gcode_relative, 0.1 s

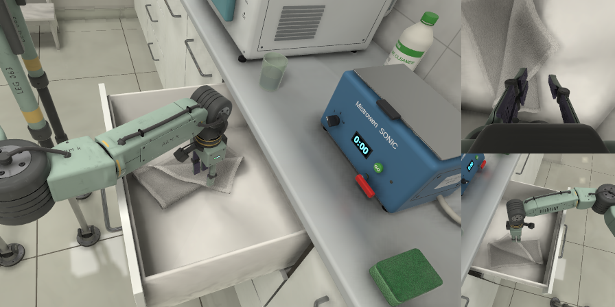R 390 544 704, -3 5 -100, 97 24 -2, 39. Camera 859 340 1380, -58 33 -75, 34 93 14

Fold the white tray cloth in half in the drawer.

G91 G1 X6.3 Y10.7 Z-2.2 A0.5 B0.5 C-6.0 S41.8
